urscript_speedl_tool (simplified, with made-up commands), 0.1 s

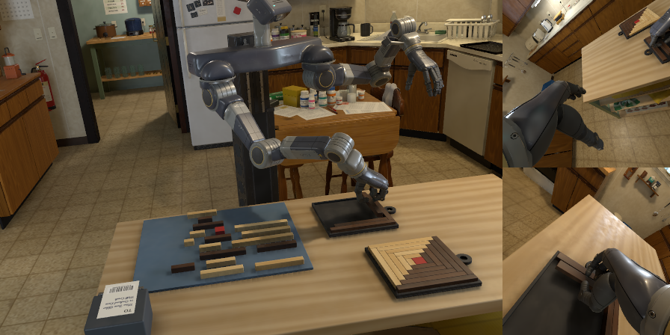R 317 665 1260, -2 100 8, 99 1 15, 4, tips 18 33 106, 18 59 108, 7 44 66, -10 41 59, -22 41 54. L 567 412 1611, 0 100 0, -42 0 91, 96, tips 15 12 123, 21 -106 124, 4 -106 125, -13 -107 122, -28 -104 102. Base. Camera 696, -3 38 92, 100 8 0

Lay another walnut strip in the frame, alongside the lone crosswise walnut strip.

right: speedl(in_tool([-0.011, 0.011, 0.035, 0.00, 0.00, 0.00]), a=5)
right: rq_move(255)
right: set_thumb([0.000, 0.000, 0.000])
right: set_index([0.000, 0.000, 0.000])
right: set_middle([0.000, 0.000, 0.000])
right: set_ring([0.000, 0.000, 0.000])
right: set_little([0.000, 0.000, 0.000])
left: speedl(in_tool([0.000, 0.000, 0.000, 0.00, 0.00, 0.00]), a=5)
left: rq_move(0)
left: set_thumb([0.000, 0.000, 0.000])
left: set_index([0.000, 0.000, 0.000])
left: set_middle([0.000, 0.000, 0.000])
left: set_ring([0.000, 0.000, 0.000])
left: set_little([0.000, 0.000, 0.000])
set_base([0.000, 0.000, 0.00])
